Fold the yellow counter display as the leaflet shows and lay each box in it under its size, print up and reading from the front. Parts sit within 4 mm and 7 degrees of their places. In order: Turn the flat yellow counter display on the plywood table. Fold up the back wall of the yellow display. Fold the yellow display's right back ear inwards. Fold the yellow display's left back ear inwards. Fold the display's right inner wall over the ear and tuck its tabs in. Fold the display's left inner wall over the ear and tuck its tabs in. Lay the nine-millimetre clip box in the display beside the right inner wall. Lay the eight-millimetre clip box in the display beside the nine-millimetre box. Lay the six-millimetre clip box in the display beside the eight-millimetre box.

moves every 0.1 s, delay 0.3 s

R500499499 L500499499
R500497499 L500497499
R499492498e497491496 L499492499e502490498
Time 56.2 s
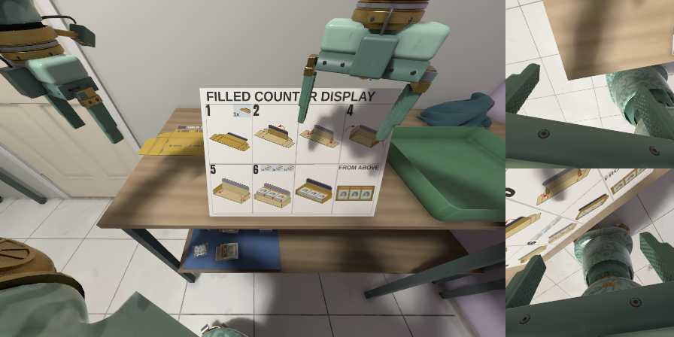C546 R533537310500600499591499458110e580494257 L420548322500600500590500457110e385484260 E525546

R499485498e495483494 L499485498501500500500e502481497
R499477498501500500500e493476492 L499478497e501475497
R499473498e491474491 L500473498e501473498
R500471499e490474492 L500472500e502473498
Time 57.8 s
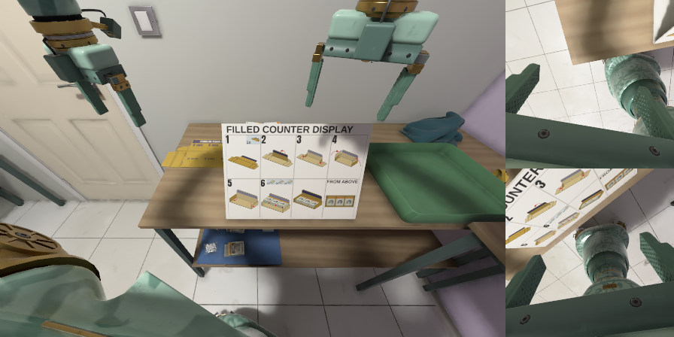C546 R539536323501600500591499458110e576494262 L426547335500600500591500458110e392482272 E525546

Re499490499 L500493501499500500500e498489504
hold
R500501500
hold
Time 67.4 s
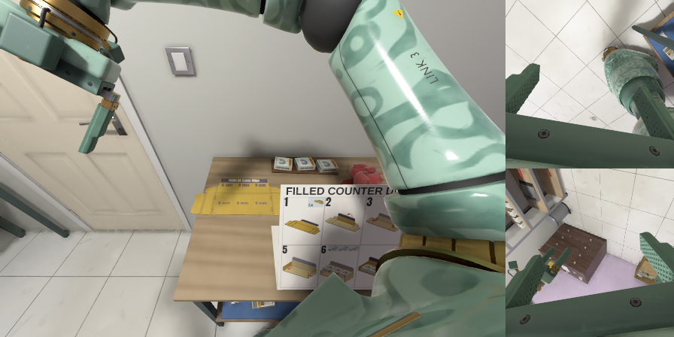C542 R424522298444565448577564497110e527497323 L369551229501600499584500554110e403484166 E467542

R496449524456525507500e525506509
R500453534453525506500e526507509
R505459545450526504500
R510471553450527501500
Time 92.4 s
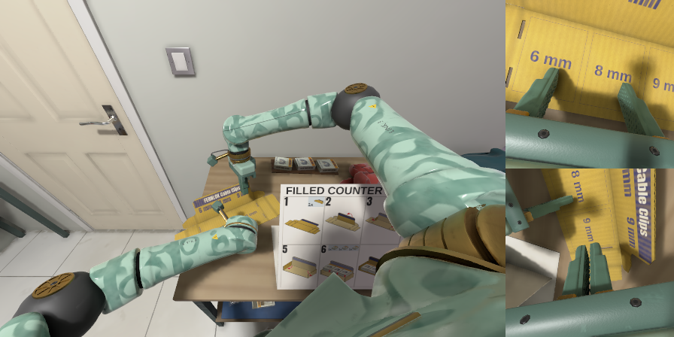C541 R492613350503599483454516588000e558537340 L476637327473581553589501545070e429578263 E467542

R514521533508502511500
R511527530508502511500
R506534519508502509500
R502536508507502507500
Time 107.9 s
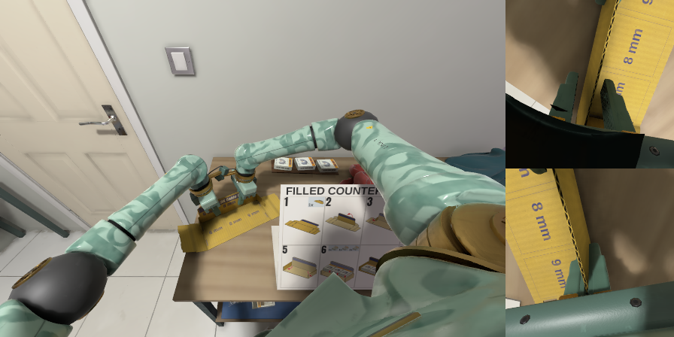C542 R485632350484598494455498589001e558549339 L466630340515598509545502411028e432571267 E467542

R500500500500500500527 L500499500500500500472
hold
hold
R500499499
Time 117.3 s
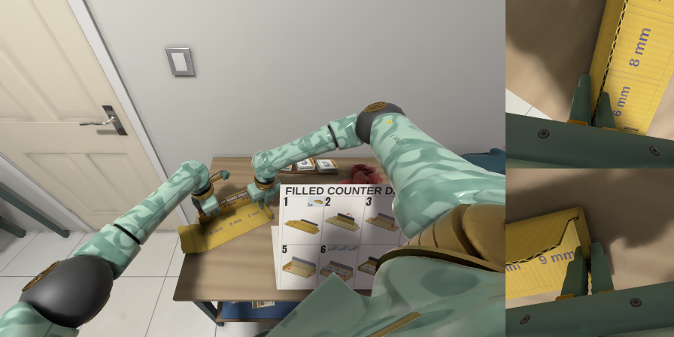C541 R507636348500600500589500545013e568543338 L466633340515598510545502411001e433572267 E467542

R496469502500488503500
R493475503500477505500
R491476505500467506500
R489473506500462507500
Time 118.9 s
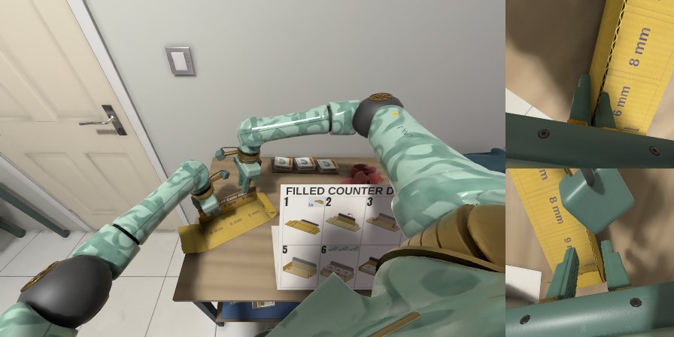C542 R488613351484598494457499590027e566539338 L466632340515598510545503411001e433572266 E467542

R501524499
R501509499
hold
hold
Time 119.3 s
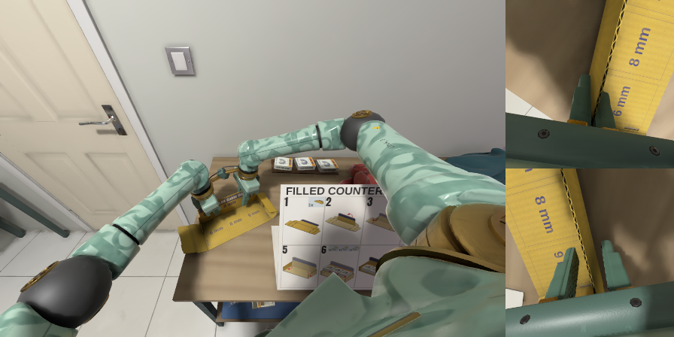C542 R488632350484598493455498589027e562550338 L466632340515598510545503411001e433572266 E467542

R501481501500500500512
R502461502
R504450503500501500500e510473500
R506453503499504500500
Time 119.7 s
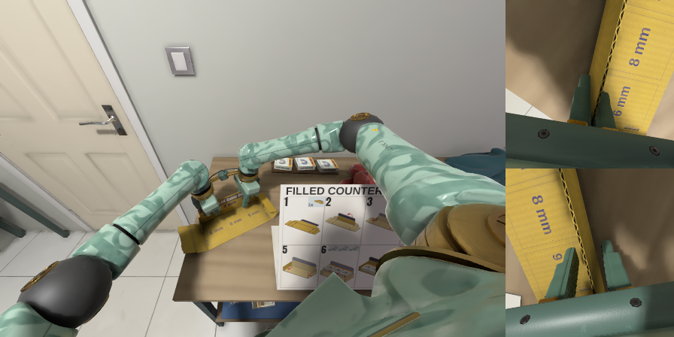C542 R488630350483598494455498589036e562549338 L466632340515598510545503411001e433572266 E467542

R511468503497510500500
R517484504495518499500
R526494505492527499500
R532497506490534499500
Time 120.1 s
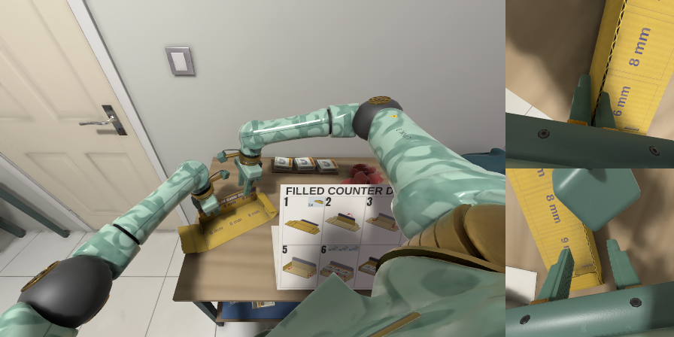C542 R490612352482598493461499592039e568540338 L466632340514598510545503411001e433572266 E467542

R534499505488538500500
R531502503486539500500
R525506500483537502500
R520509497482536503500e520503490
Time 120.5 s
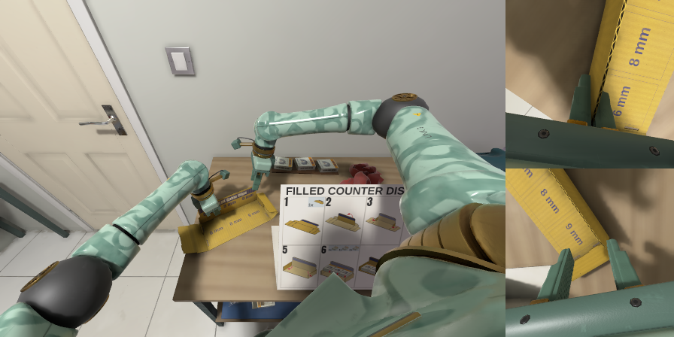C542 R502610354479597489505513599039e579539334 L466632340515598510545503411001e433572266 E467542

R517510496481536504500
R516510496480535504500
R513512496482530504500
R509514496486525504500
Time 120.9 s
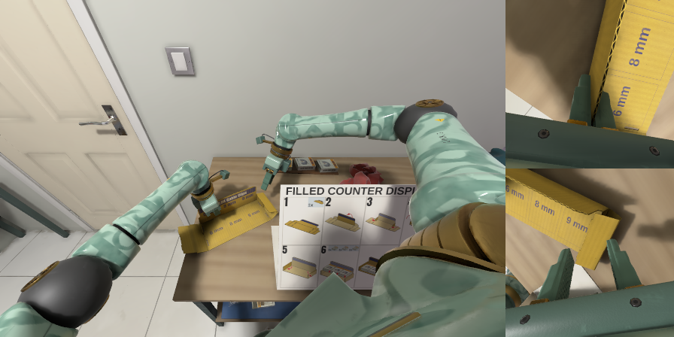C542 R511614354467592478553537576039e588541329 L466633340514598510545503411001e433572266 E467542

R501522495490517503500
R495530494494510503500
R491530493497505502500
R490523493
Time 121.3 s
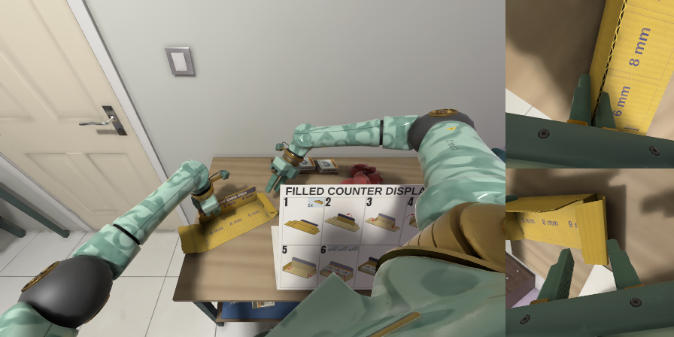C542 R515619353454585474572553545039e593543326 L466633340515598510545503411001e433572266 E467542

R488512493
R486503493
R485498492e492497505
R487496493
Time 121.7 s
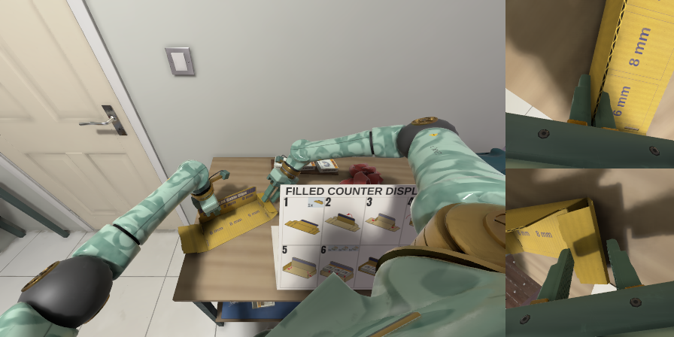C542 R511630350450583474573556538039e589548328 L466633340515598510545503411001e433572266 E467542

R492496495
hold
R499499499
hold
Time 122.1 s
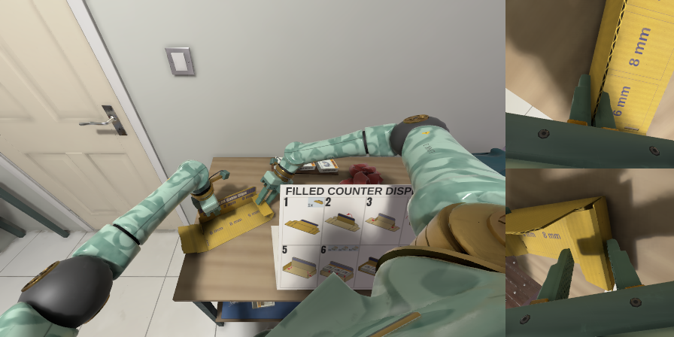C542 R506630347450583474574556538040e587548330 L466633340515598510545503411001e433572266 E467542

R500499500500500499488
R503500501503500495500
R503501502505500491500
R502504500507500488500
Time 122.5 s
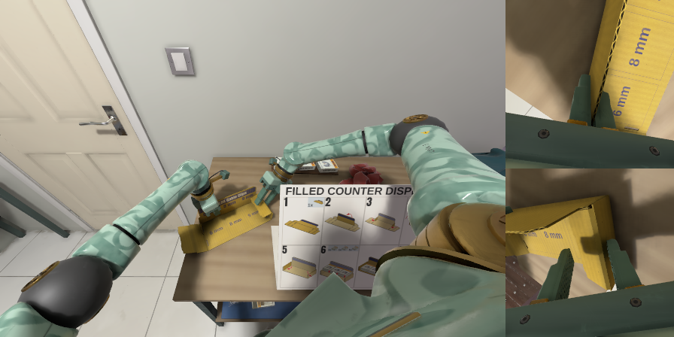C542 R506629347450583474574556538037e587548330 L466633340515598510545503411001e433572266 E467542

R499507499507500486500
R498509499508499484500
R499510500509499483500
R501510500510500482500e475496510
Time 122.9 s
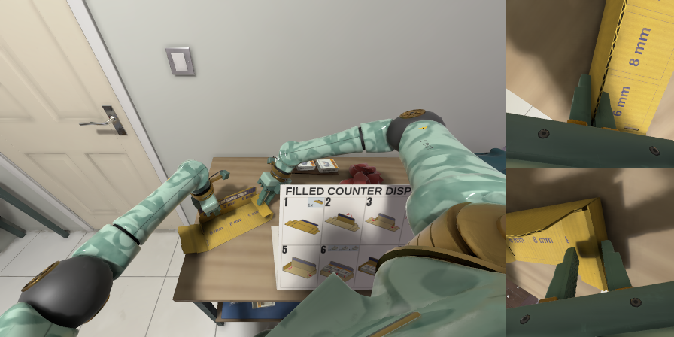C542 R506631348462590480580543542028e585545331 L466633340514598510545503411001e433572266 E467542

R503509501510500482500
R504507502508500485500e477501507
R504504502506500488500e485503504
R503503501504500493500e492505502
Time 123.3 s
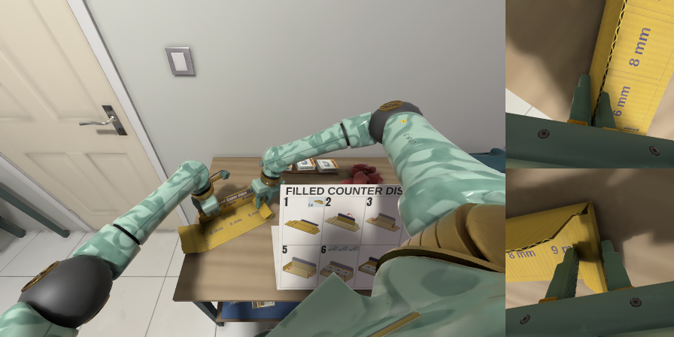C542 R507635348489599494588513546028e572542336 L466632340515598510545503411001e433572266 E467542

hold
hold
hold
hold
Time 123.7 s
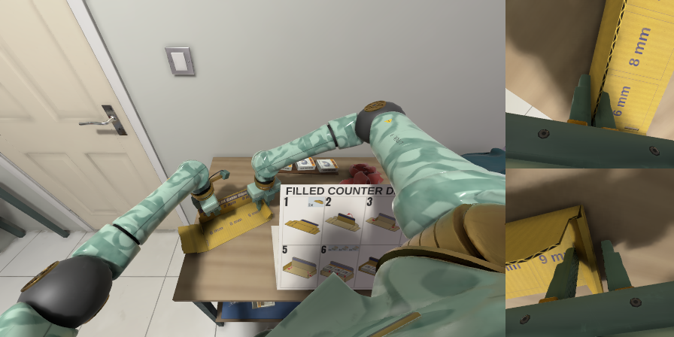C542 R508636348500600500589500546028e568543337 L466632340515598510545503411001e433572266 E467542

hold
R501500499
hold
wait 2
R501500499500500500472
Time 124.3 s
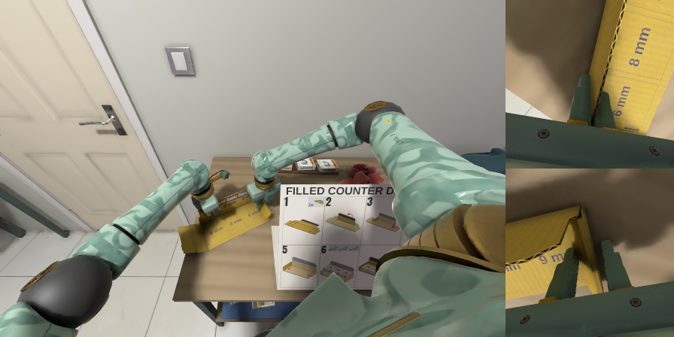C542 R508636348500600500589500547028e568543337 L466632340515598510545503411001e433572266 E467542

hold
hold
hold
hold
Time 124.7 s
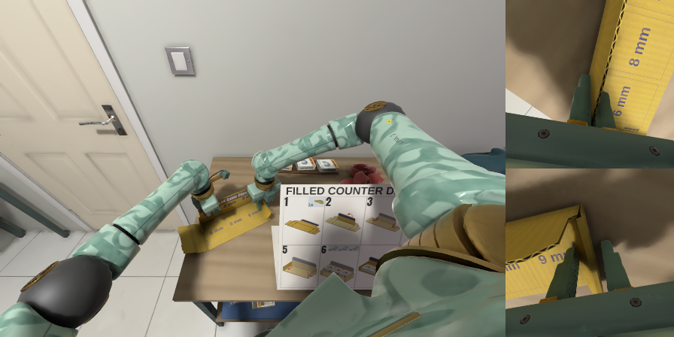C542 R508637348500600500589500547013e568543337 L466632340515598510545503411001e433572266 E467542

R500499499
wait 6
R500498500
hold
hold
hold
R499500499500500500507
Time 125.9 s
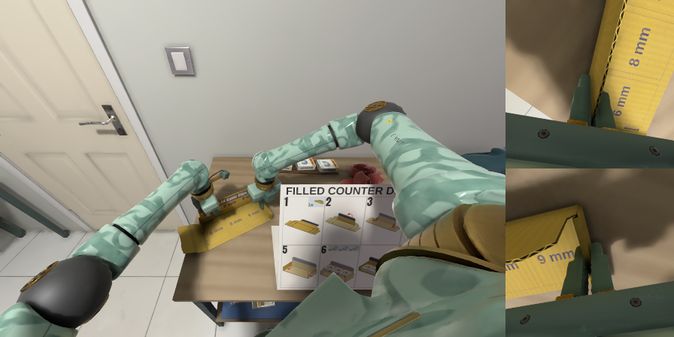C542 R508636348500600500589500546005e569543337 L466632340515598510545502411001e433572266 E467542

R499501499
R500503499
R500505499
R500507499
R500508500
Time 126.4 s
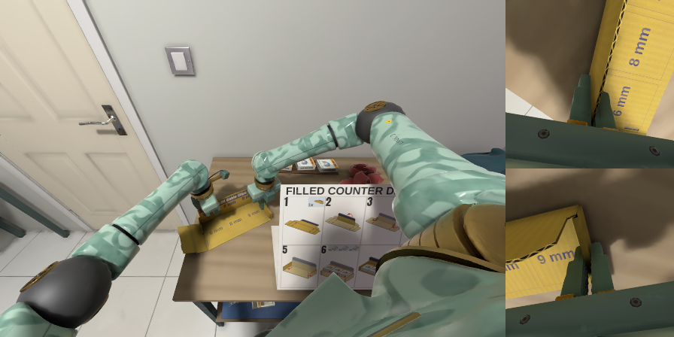C542 R508637348500600500589500546006e568543337 L466632340514598510545503411001e433572266 E467542

R500509500499500500507
hold
hold
hold
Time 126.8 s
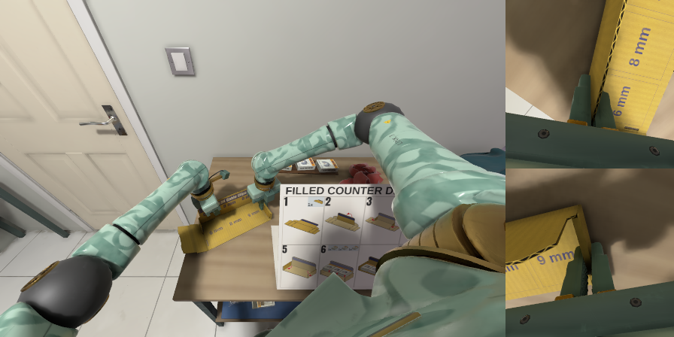C541 R508637349500600500589500546006e568544338 L465632340514598510546503411001e433572267 E467542

hold
R501506499500500500521
hold
hold
hold
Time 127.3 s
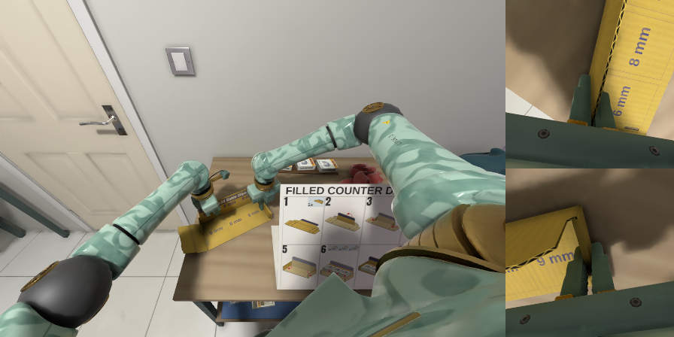C541 R508638348500600499589500546021e567544338 L466632340514598510545503411001e433572266 E467542

R500499500
R500497500
R500495500
R500493499
R500494499
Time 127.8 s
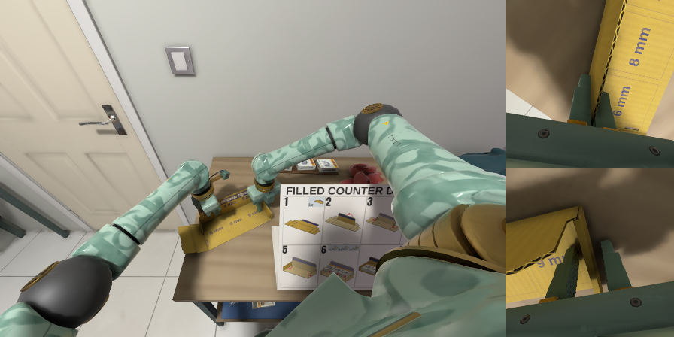C542 R508638348500600500588500547027e568544337 L466632340514598510545503411001e433572266 E467542

hold
hold
hold
hold
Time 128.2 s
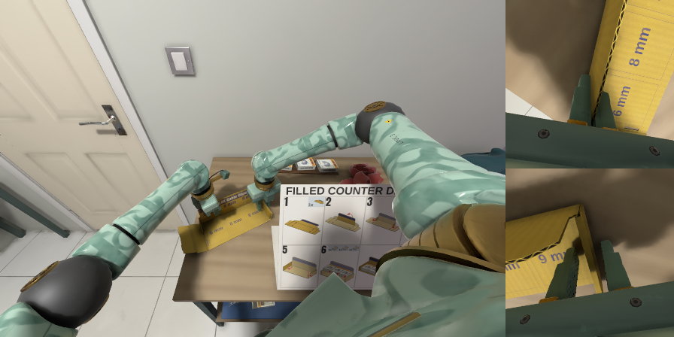C542 R508636348500600500589500546027e568543337 L466632340514598510545503411001e433572266 E467542

R501485500
R500471500500498501500
R496468502500489503500
R493475503500478505500
R490476505499467506500
R489474505499461507500
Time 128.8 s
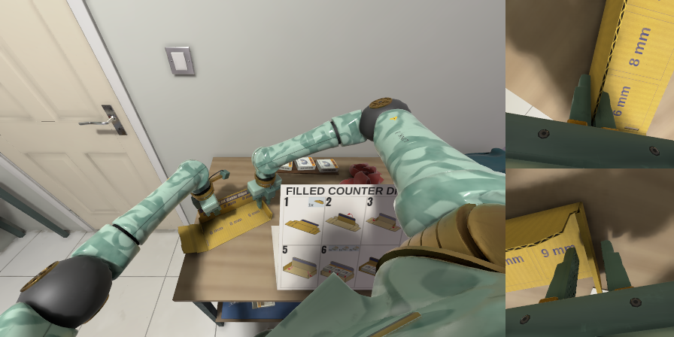C542 R508629348499600500587501549027e571539337 L466632340514598510545503411001e433572266 E467542

R488472505500459508500
R487473505500458508500
R484479504501458507500e496496501
R479486501503458506500
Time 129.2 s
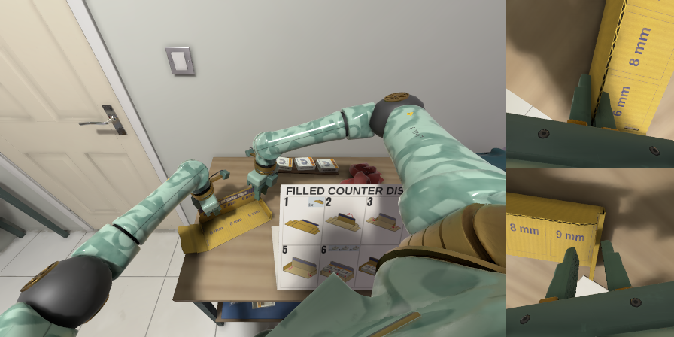C542 R504620350492600497560507579027e574538336 L466632340514598510545503411001e433572266 E467542

R475493499506459505500
R474499498507460504500
R478503498507467503500
R484509498505476502500
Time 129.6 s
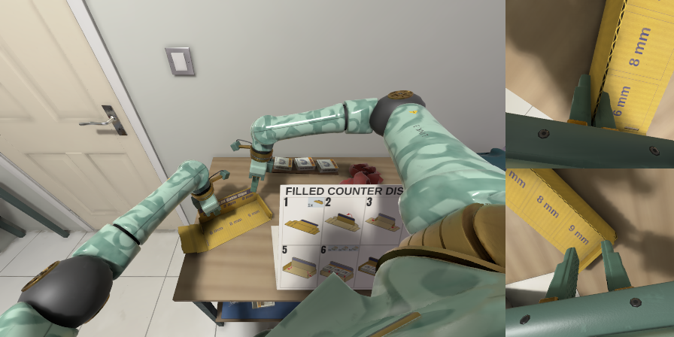C542 R497611352484598492504509600027e573538336 L466633340514598510545503411001e433572266 E467542

R492526499503488501500
R497542498501495501500
R500547499
R500541499e492518500
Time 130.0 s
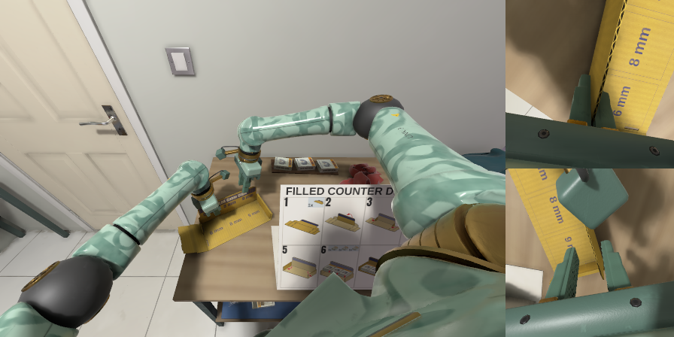C542 R488614351484598493456499590027e564543338 L466633340514598510545503411001e433572266 E467542

R500524499
R500508499
hold
hold
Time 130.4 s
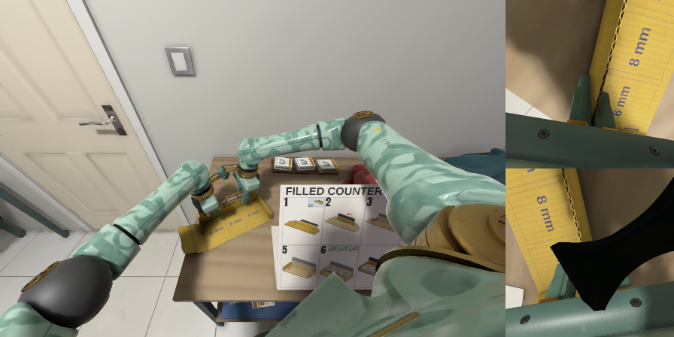C542 R487631351483598493454498589027e561550338 L466632340514598510545503411001e433572266 E467542

R501500500500500500472 L500500499500500500527
hold
R500499499 L500499499
hold
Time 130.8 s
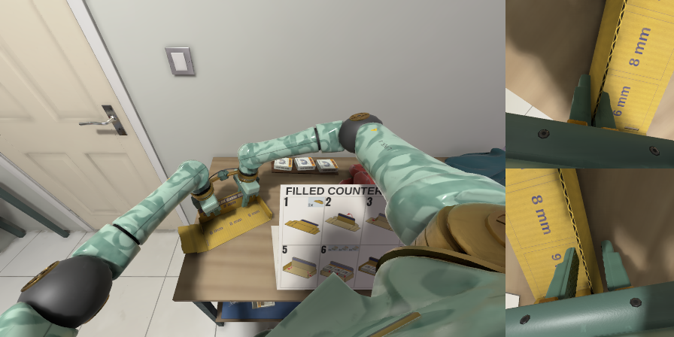C542 R487632351483598493454498589027e561550338 L466632340514598510545503411002e433572266 E467542

L500495500
L499479499
L498461499
L496452497499499499500
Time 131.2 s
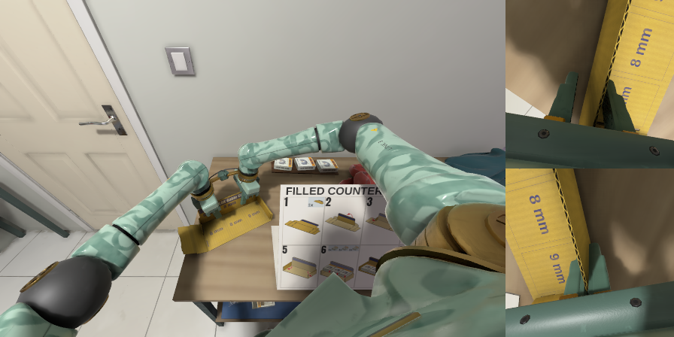C542 R487632351483598493454498589001e561550338 L466632340514598510545503411028e433572266 E467542

L495455495499496499500
L489470491498488498500
L484485487496480496500
L475495482494471493500
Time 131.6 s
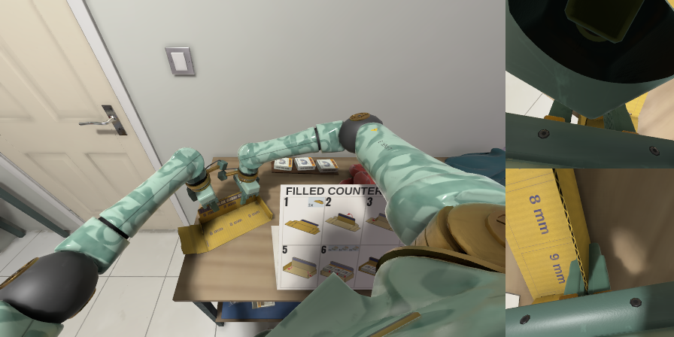C542 R487632351483598493454498589001e561550338 L464617339515598510547502412028e426566267 E467542

L470498477493464491500
L466500474492460490500
L466502473491460488500
L466504472491461484500
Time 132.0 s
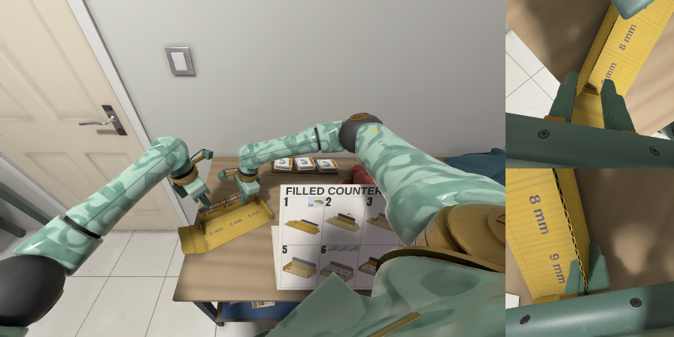C542 R487632351483598493454498589001e561550338 L458611334517598510568496426028e418566263 E467542

L466506471491462482500
L466507472492463481500
L468509474492466482500
L473514480494472484500
